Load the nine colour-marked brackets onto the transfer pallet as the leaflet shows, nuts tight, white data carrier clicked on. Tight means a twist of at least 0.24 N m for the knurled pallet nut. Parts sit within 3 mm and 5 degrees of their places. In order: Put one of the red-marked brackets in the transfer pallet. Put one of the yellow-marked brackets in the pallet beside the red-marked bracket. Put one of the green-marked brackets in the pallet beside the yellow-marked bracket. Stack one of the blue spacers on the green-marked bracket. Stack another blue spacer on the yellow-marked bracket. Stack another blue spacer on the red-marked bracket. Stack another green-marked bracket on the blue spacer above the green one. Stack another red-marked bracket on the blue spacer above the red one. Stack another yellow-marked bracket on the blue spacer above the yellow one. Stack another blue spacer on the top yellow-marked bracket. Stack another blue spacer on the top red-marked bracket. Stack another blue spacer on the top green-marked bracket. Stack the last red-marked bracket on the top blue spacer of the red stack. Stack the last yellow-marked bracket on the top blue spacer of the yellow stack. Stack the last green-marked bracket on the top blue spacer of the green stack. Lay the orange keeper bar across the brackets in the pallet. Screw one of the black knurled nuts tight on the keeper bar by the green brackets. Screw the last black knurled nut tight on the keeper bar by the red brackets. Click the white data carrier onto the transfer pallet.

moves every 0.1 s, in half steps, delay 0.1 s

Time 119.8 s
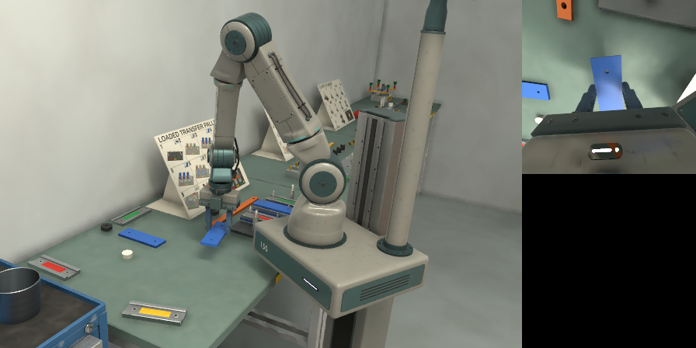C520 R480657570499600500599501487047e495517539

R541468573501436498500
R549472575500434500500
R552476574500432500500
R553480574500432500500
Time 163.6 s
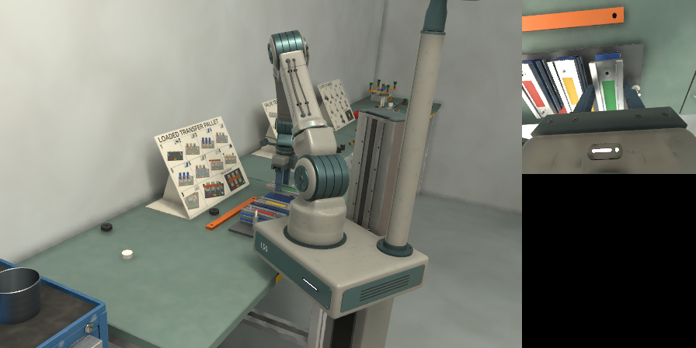C520 R529654649500600500547500589052e520529591

R500500500
hold
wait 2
R499500502496500498500
R497502501495502496500
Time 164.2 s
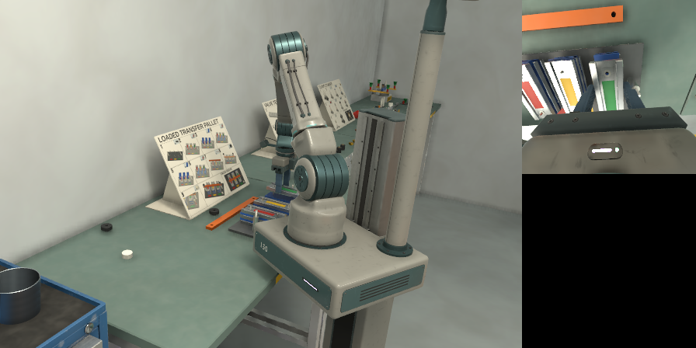C520 R529655649500600500546500589052e520529592

R497504501496502494500
R498506499
R500508500498500499500
R500508500498500499500
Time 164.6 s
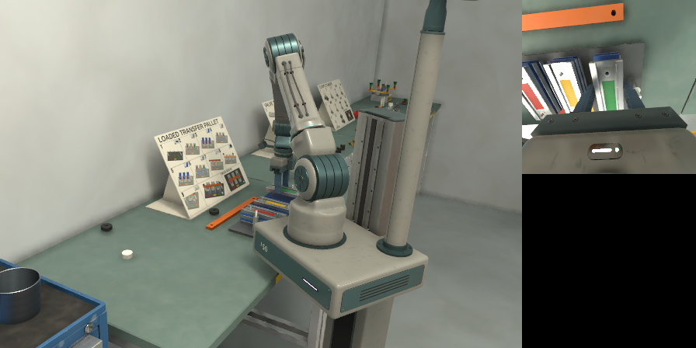C520 R529656649503600497547501588052e518531593

R500510500
R498510499
R500510500
R500510500
